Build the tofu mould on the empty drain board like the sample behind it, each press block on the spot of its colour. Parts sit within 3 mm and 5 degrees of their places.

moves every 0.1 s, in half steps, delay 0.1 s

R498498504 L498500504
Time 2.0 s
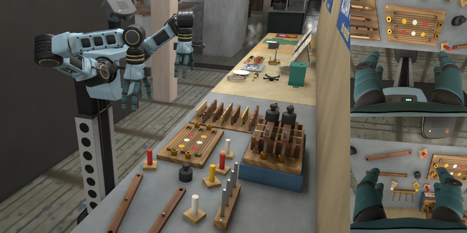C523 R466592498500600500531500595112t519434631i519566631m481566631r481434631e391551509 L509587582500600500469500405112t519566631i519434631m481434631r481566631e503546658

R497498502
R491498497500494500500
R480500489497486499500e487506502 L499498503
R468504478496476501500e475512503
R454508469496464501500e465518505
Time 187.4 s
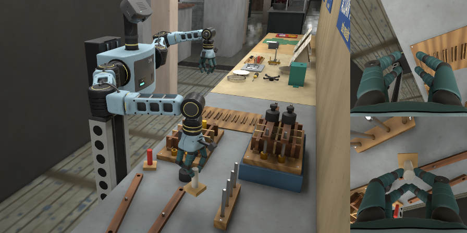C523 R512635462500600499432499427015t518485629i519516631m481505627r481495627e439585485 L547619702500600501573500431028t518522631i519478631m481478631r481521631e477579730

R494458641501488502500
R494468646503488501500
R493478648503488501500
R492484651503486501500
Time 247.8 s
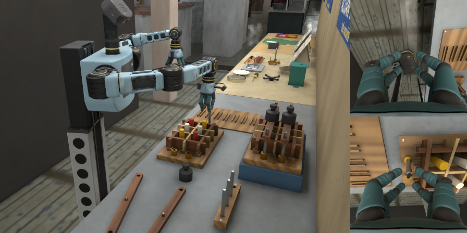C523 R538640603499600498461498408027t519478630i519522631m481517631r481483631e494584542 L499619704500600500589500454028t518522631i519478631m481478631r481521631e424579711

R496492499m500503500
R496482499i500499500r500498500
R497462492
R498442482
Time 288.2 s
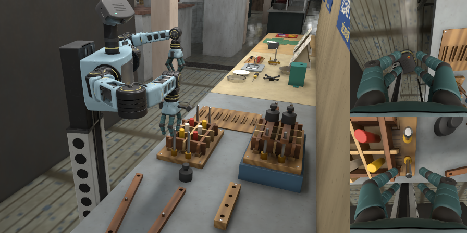C523 R494640539499600497461497408040t519472630i519528631m481528630r481472630e465583470 L499619704500600500589500454028t518522631i519478631m481478631r481521631e424579711

R497496499r500499501
R497488499
R497474495500502500500r500501500
R498454482500506500500r500501500
R498442465500514500500m500499500
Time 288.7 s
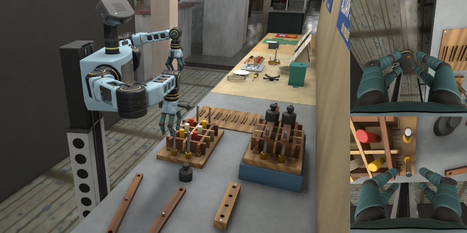C523 R494638539499600497461497408042t519471631i519529631m481530631r481469631e465582470 L499619704500600500589500454028t518522631i519478631m481478631r481521631e424579711

R496444437500526500500r500501500
R494456412500536500500r500501500
R489472394500544500500m500499500
R483486386500548500500
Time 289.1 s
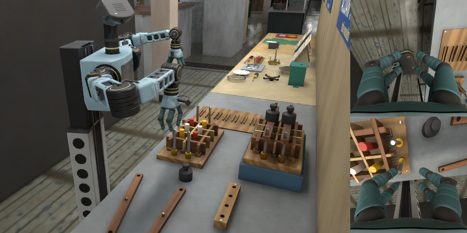C523 R494630531499600498451497413042t519471631i519529631m481530631r481470631e457580466 L499619704500600500589500454028t518522631i519478631m481478631r481521631e424579711

R478494385499550498500
R473498385499552498500
R467500387499552498500
R462500390500552500500
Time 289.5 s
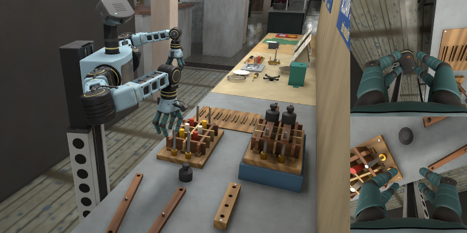C523 R492628513499600499429499429042t519471631i519529631m481529631r481470631e439583460 L499619703500600500589500454028t518522631i519478631m481478631r481521631e425579711

R456500395500552500500
R450502397500552500500
R444504398497552499500e389524517
R439510402497552499500e392528522
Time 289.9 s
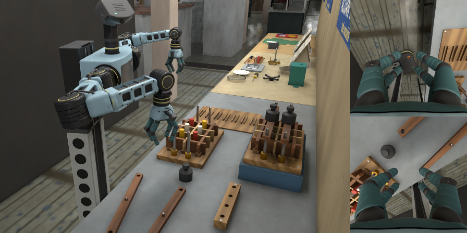C523 R486628497499600500412499452042t519471631i519529631m481529631r481470631e421586459 L499619703500600500589500454028t518522631i519478631m481478631r481521631e425579711

R434516405500552500500e396526529
R429524408500552500500e392524537
R422534413500552500500e393520545
R417548416498552501500e398518552
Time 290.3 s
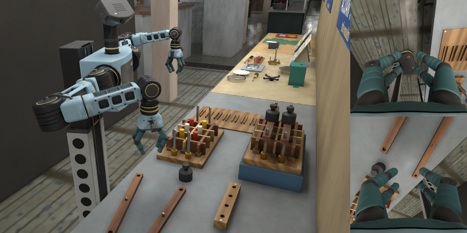C523 R476630481500600501402500478042t519471631i519529631m481529631r481470631e403590463 L499619703500600500589500454028t518522631i519478631m481478631r481521631e425579711

R416570422498550501500e405514556
R420588431498544501500e415512557
R433606447498536501500
R450612461498526501500
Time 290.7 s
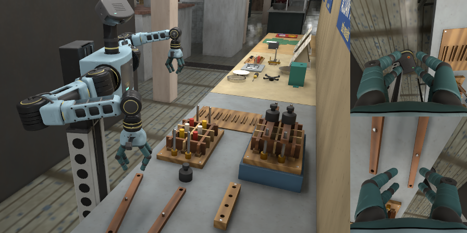C523 R465638470500600501400500503042t519471631i519529631m481529631r481470631e387593471 L499619703500600500589500454028t518522631i519478631m481478631r481521631e425579711

R468604478
R482588488e494502506
R492564496
R497544499499502498500
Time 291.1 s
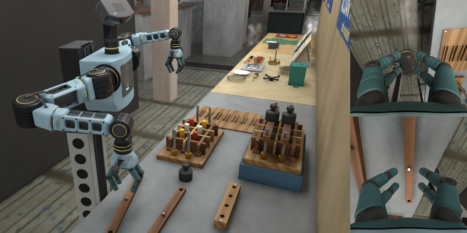C523 R457656464499600501401499517042t519471631i519529631m481529631r481470631e382592475 L499618703500600500589500454028t518522631i519478631m481478631r481521631e425579711

hold
hold
R498504501500500500500
hold
